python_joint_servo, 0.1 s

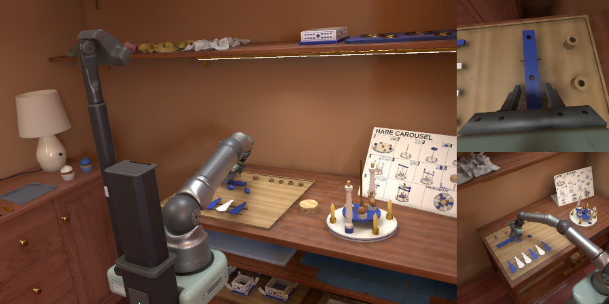R joints -4 74 31 40 0 61 -79, 740 289 812, 0 51 -86, 100 0 1, 50. Torso joints 470. Camera -850 -786 1594, 79 53 -32, 52 -85 -10
arm.servo_j([-0.075, 1.297, 0.537, 0.700, 0.003, 1.065, -1.371])
arm.gripper.move(0.050)
torso.move(0.470)

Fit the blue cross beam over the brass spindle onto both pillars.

arm.gripper.move(0.010)
